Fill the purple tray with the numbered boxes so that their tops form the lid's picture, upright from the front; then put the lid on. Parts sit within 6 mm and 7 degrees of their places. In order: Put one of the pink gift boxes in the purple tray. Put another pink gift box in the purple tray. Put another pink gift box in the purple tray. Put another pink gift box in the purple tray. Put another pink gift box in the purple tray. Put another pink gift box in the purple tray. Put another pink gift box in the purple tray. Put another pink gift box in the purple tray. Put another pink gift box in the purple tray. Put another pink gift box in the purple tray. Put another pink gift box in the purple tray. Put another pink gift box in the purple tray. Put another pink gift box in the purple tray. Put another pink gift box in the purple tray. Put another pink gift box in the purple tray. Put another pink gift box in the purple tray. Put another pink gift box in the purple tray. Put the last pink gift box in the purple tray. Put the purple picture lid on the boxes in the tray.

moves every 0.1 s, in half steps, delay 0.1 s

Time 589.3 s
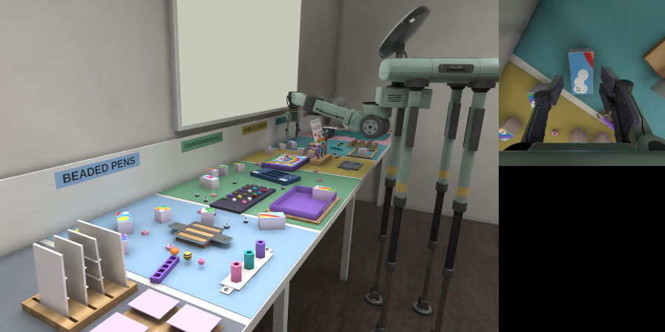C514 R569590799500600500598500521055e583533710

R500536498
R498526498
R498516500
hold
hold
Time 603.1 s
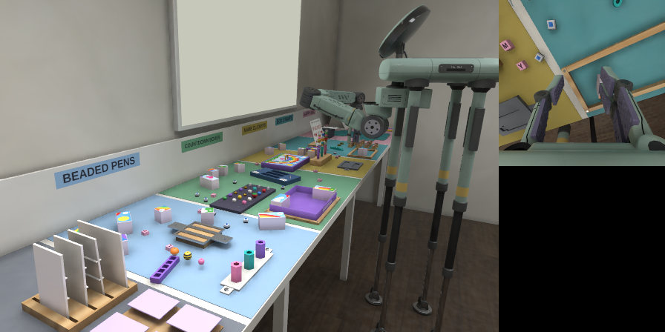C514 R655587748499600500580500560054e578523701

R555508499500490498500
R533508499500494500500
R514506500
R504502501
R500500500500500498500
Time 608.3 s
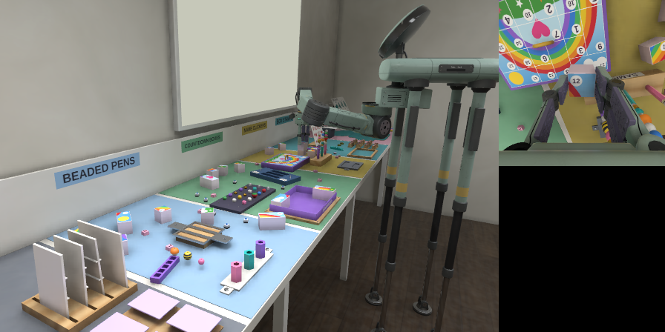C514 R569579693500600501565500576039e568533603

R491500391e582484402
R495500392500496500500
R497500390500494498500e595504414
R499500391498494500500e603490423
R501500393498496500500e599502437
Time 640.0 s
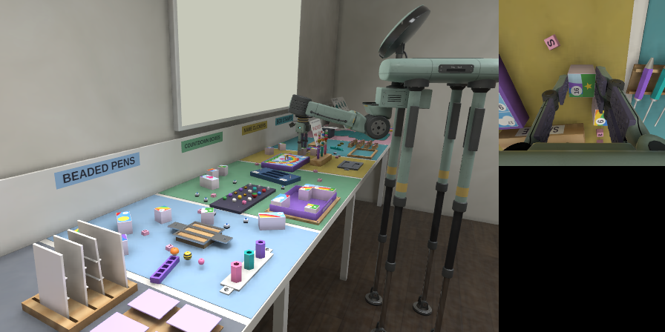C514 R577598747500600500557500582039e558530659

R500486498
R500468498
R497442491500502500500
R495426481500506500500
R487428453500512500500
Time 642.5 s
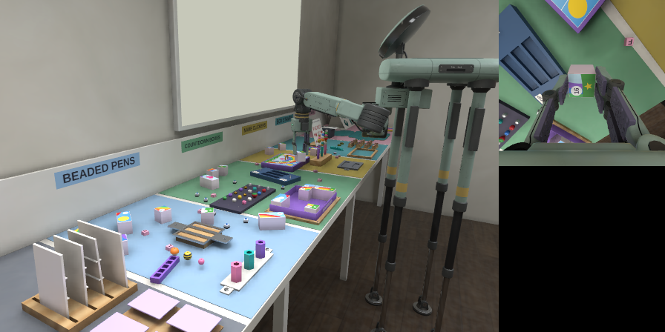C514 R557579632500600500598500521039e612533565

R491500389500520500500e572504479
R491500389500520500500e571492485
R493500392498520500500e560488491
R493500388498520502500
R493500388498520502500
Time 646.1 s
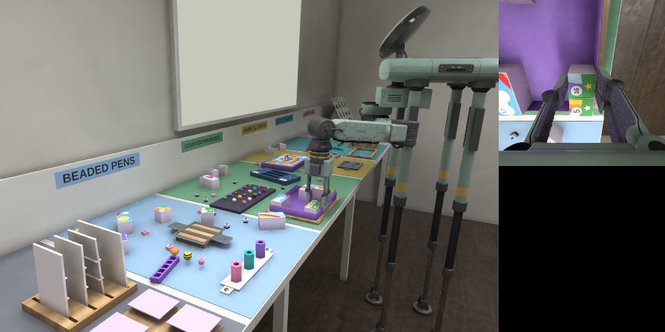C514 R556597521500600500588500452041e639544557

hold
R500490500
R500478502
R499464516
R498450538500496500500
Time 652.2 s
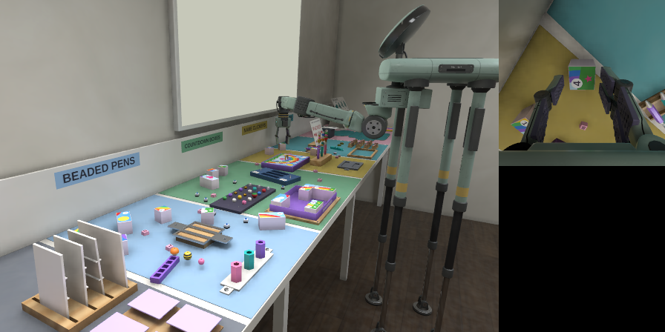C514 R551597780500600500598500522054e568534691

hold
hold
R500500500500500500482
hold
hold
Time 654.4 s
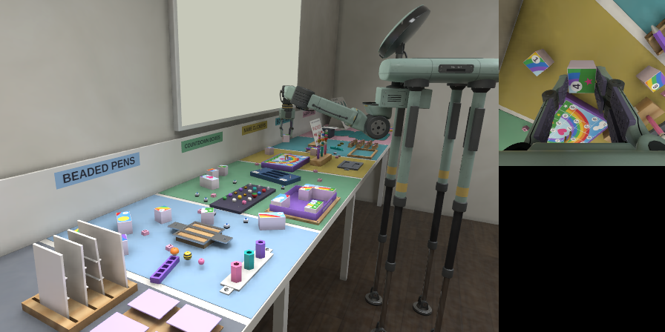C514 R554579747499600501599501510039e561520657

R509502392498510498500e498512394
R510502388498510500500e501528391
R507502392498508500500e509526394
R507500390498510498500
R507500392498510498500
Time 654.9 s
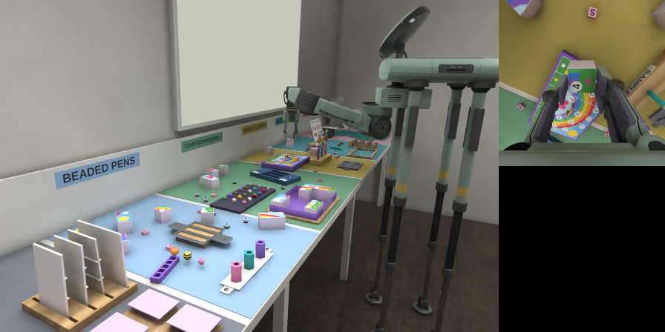C514 R556579717499600500600501502039e562523627

R507500392498508498500
R507502390500508498500
R507502390500510500500e559506398
R507500390498510500500e566502403
R508500388498510498500e569514408
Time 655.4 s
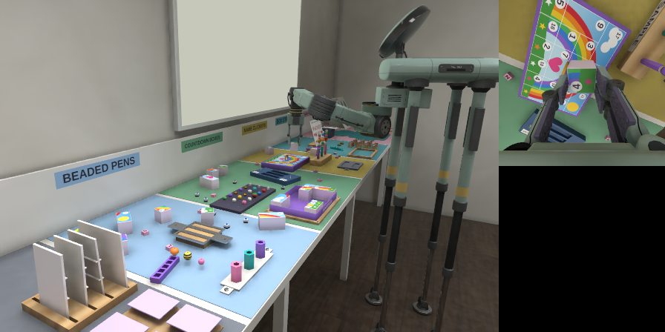C514 R558579687499600501600501493039e574526598

R507500392498510498500
R507502392498508500500
R507500392498508500500
R507500390500510498500
R507500390500510498500e597516438
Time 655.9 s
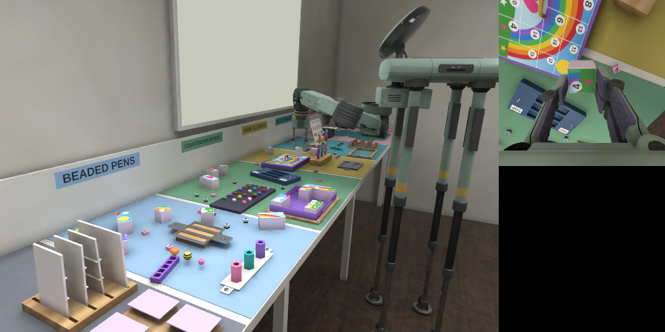C514 R561579657499600500599501484039e595532575

R507500392498508500500e605490450
R507500390498510500500e608486458
R507500390498510500500e603496466
R507500392498508500500e599486477
R507500392500508500500e594494482
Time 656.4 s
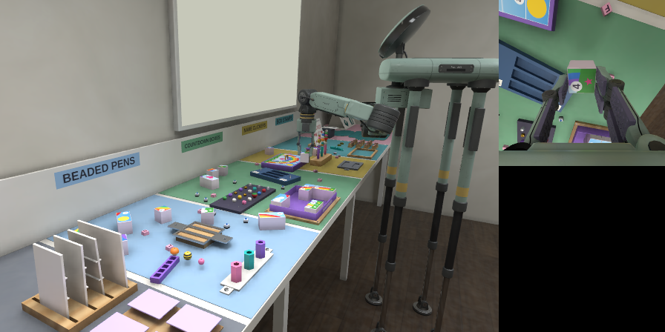C514 R563579628500600500597500475039e623533561

R507500392500510500500e583506487
R507500390498510500500e578494494
R507500394498508500500e567486500
R507500392498508500500
R507500392498510500500
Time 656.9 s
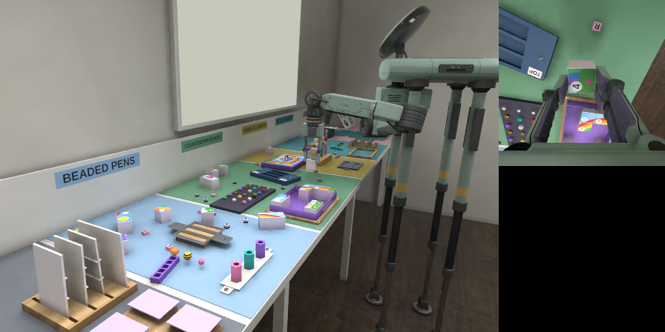C514 R565579598500600501594500467039e646531559

R507500390498510500500e542500503
R507500392500510500500e535480508
R507498392498510502500e528492504
R507500392498510502500e518506501
R507502394498510500500
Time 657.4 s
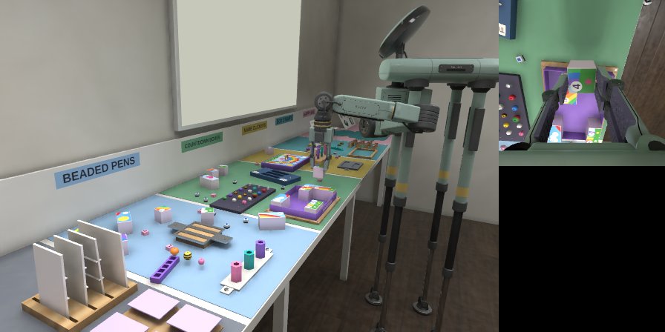C514 R567579568500600501591500458039e656532559

R504506408498508500500
R503514428498508500500
R502520460
R500522488
R498514502
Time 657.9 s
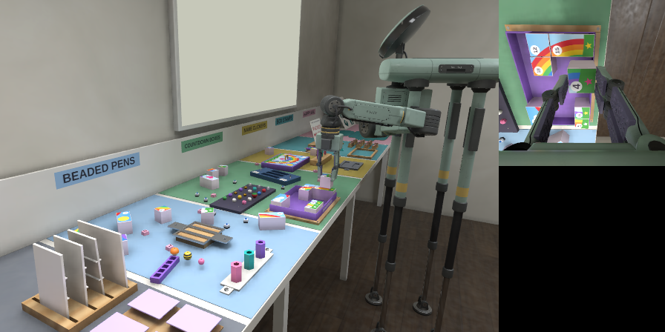C514 R569582546500600500588500452039e657535559

hold
R498500502
hold
R500502500
R500508500500502500500
R500516500
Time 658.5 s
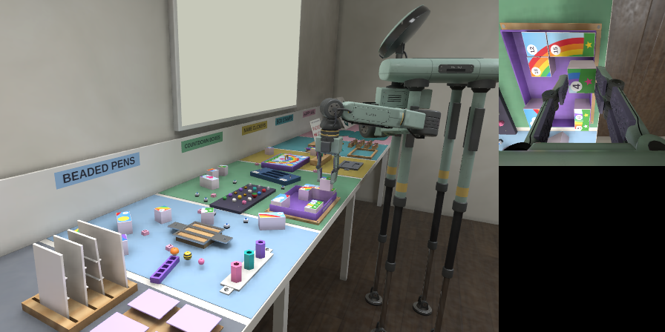C514 R569584546500600500588500452039e658536559

R500532500
R500548500
R502550500
R504542501
R504528501
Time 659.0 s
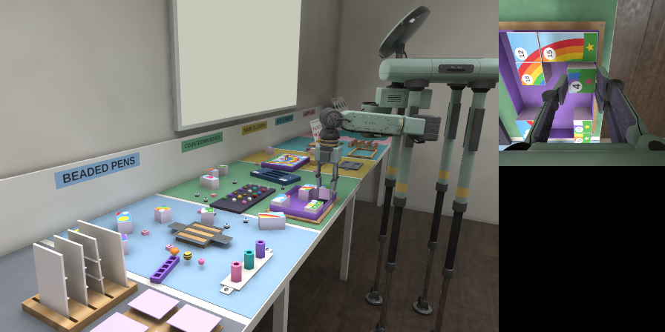C514 R569593546500600500587500451039e658540558

R502514500
R500506500
hold
hold
R500502500500500500510
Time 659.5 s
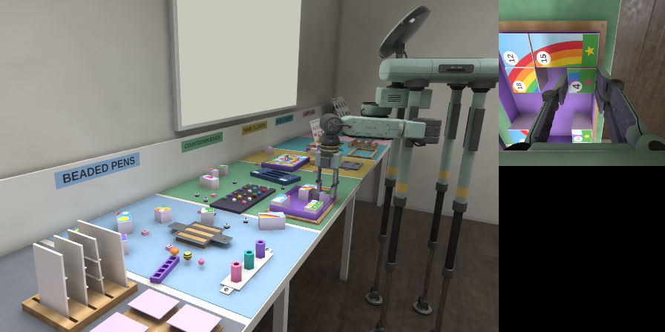C514 R570597546500600500587500451039e659542558

R500502500500500500505
R500500500
hold
R500492500
R500478502
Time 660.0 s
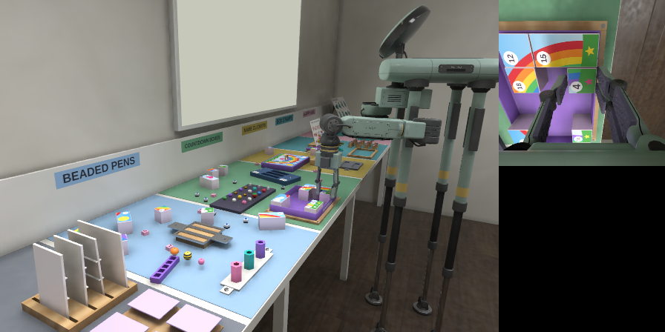C514 R570597546500600500587500451044e659543558

R498464514
R492452537500502500500
R488456563500504500500
R482474588500506500500
R480492604500506500510
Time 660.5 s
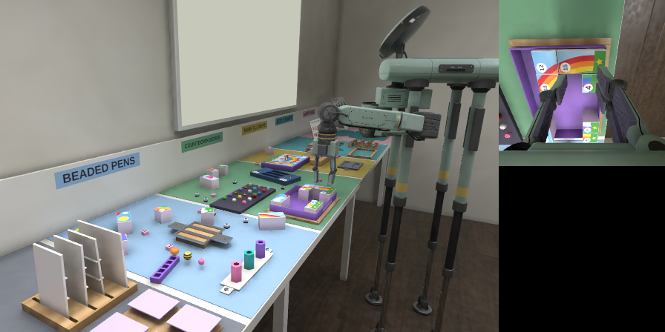C514 R568587556500600500586500450044e658538559

R479498606502506500500
R479500608502506500500
R479500608
R479502606500504500500
R480500604502506500500
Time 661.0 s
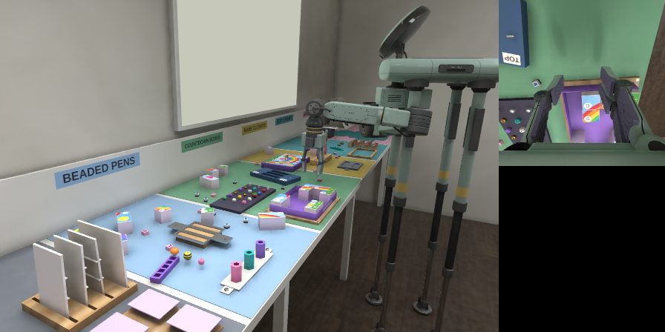C514 R562587585500600499584500446054e649535558

R480500604502506500500
R480500604502504500500
R480500604502504500500
R479500608502506500500
R480500604500506500500
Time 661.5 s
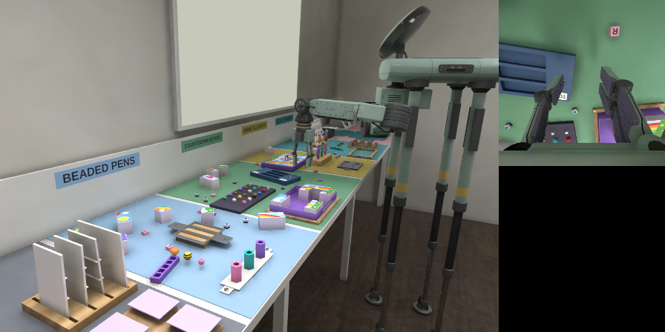C514 R556587614500600500581500442054e631531560

R480500604500504500500
R479500608502504500500
R479500606502506500500
R479500606502506500500
R479500606502504500500
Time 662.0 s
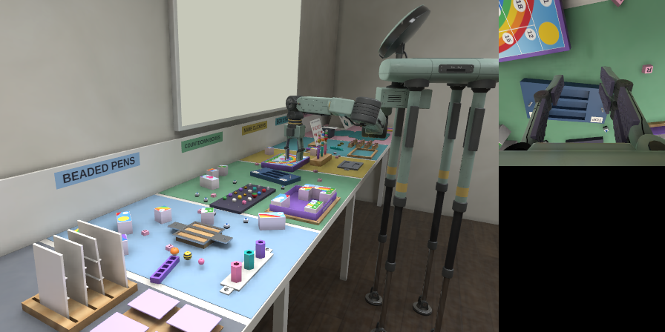C514 R550587643500600499578499438054e606527569

R479500606502504500500
R480500604500506500500
R480500604500506502500
R479498608502506502500
R479500606
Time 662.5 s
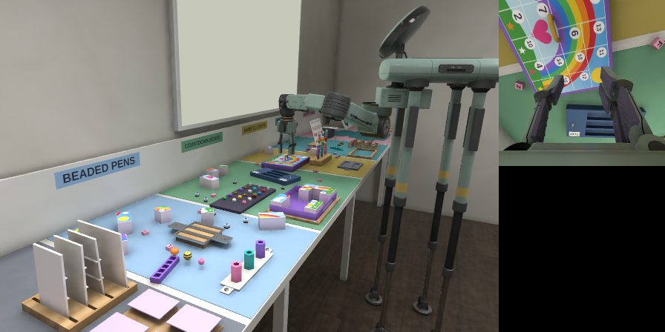C514 R544587672500600499575499434054e583524588

R479500606502504500500
R479500606502506500500
R480500604500506502500
R480500604500504502500
R480500604502504500500
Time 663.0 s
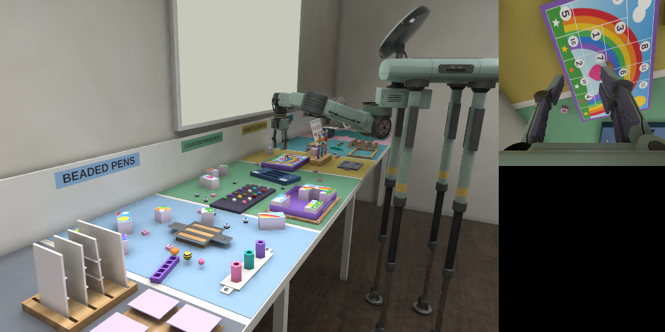C514 R539587701500600499572499431054e566523613

R479500606502506500500
R479500606502506502500
R479500606502504502500
R480500604502504502500
R480502598502506500500
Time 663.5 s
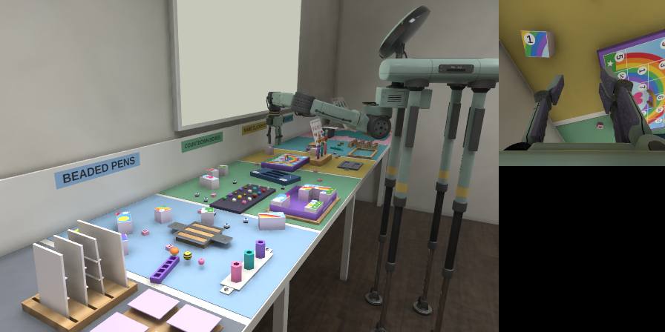C514 R533587730500600499569499428054e559526641

R483508584502506500500
R486510563502504502500
R490508539
R493508521
hold
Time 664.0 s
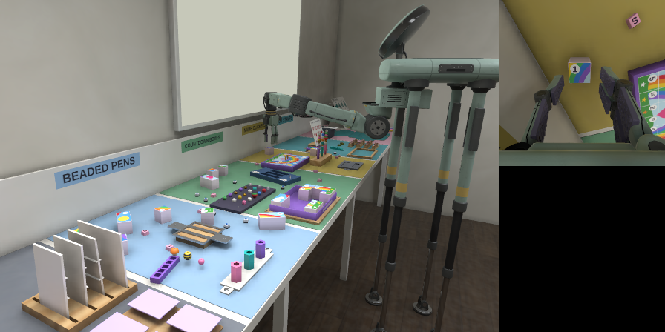C514 R530588748500600500567500425054e559530663

R498500500500502500500
hold
R500500500
R502508500
R504520503500498500500
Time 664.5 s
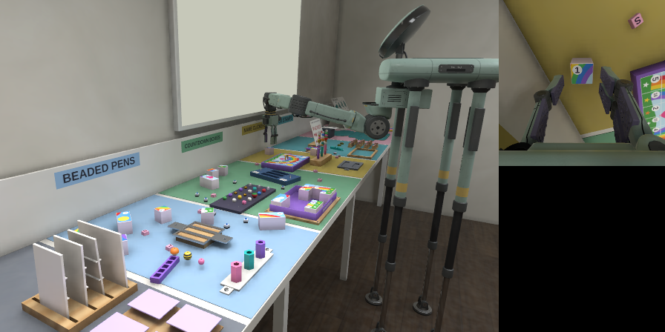C514 R529589749500600500566500425054e559530664

R504532503
R502538502
R500532500
R500522500
R500512500
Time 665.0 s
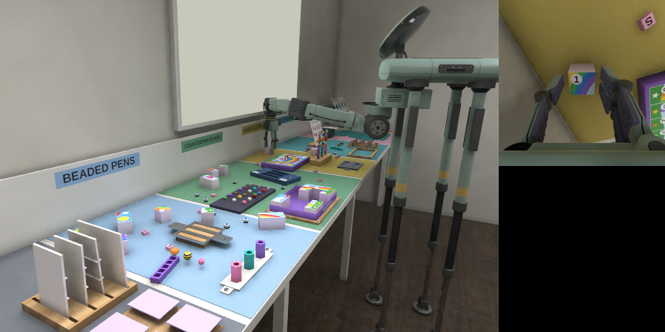C514 R530597749500600500566500425054e558534664

hold
hold
R500500500500500500482
hold
hold
hold
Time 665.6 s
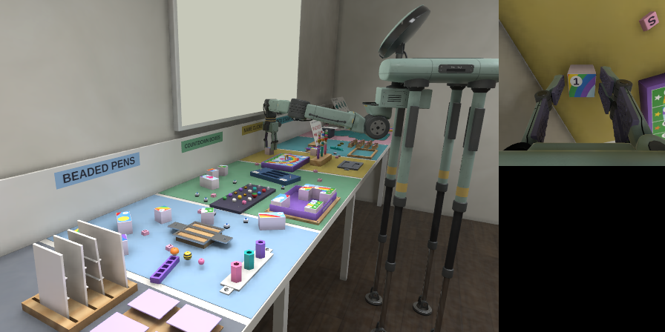C514 R530598749500600500567500425050e558534664

hold
hold
hold
hold
R500484500
R500466498
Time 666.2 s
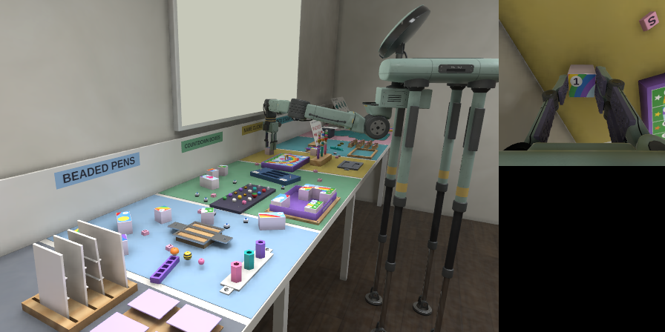C514 R530598749500600500567500425039e558534664

R501442492500498500500
R501428480500494500500
R503428454500484500500
R506444426500476500500
R505468402500472500500
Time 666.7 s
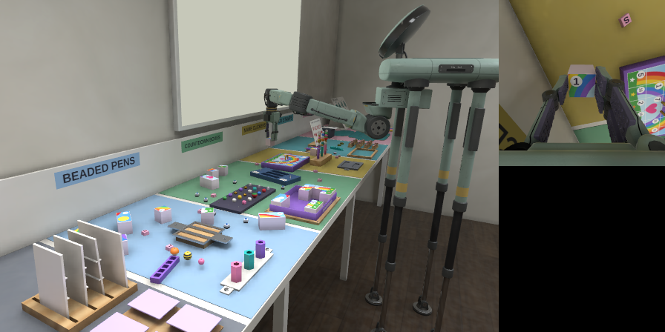C514 R531582742500600500573500431039e559527659

R507490394500472500500e507476394
R505500389500474498500e513478395
R508502388498474498500
R508502388498474498500e520504396
R507502390500474498500e520522396
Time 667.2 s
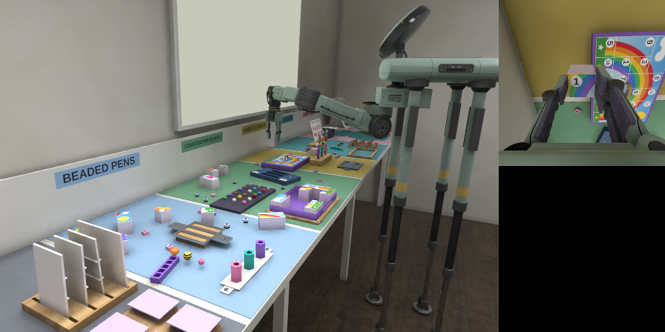C514 R533579713499600500587501451039e562519630

R506502387500474498500e530514397
R508500388498474500500e539502405
R507500390498474500500e547500410
R507502390498474498500
R507502390498474498500
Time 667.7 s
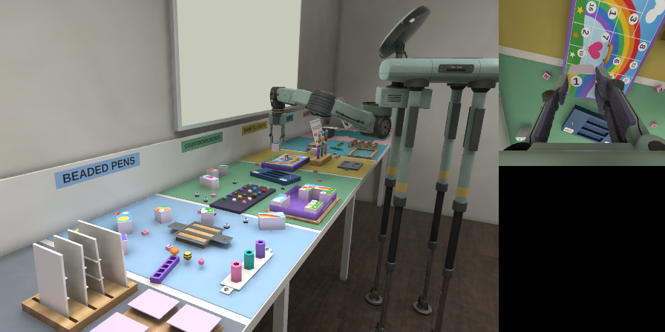C514 R535579683499600500597501474039e572522603

R505500389500474500500
R506500387500474500500
R507500390498474498500
R507500392498474498500
R507500392500474500500
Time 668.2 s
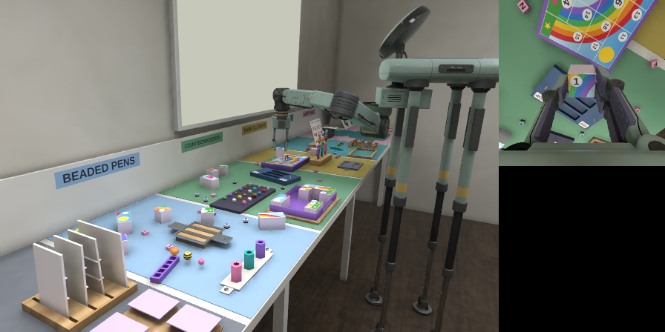C514 R537579653500600500600500498039e589522582

R507500390500474500500
R507500392498474500500
R505500391498474500500
R505500391498474498500
R507500390498474498500
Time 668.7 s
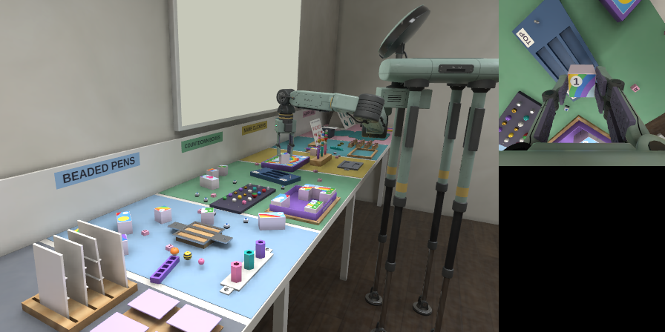C514 R539579623500600500597500523039e609524569

R507502390500474500500
R507500390500474500500
R507500392498476500500
R507500390498474500500
R507500390498474500500
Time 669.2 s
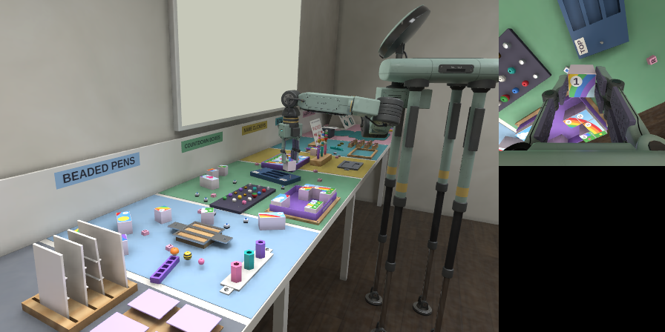C514 R541579593500600500589500546039e624526563

R505500389498474500500
R505500389498474500500e527496496
R507500390500474502500e522488499
R507500392500474502500e516494499
R507498390498474500500e504500499
